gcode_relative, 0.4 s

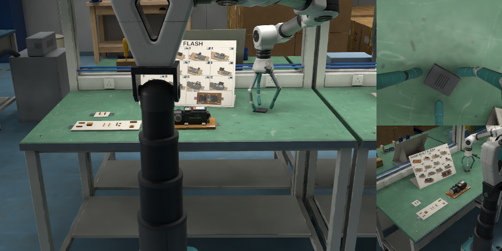R 537 -361 826, 0 -1 -100, 34 94 -1, 63, tips 0 -38 199, 33 19 199, -33 19 199. Base. Camera -1212 -199 1398, 93 8 -35, 8 -100 -2

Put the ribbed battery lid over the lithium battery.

G91 G1 X0.0 Y0.1 Z-9.0 A0.2 B0.1 C-0.1 S64.2
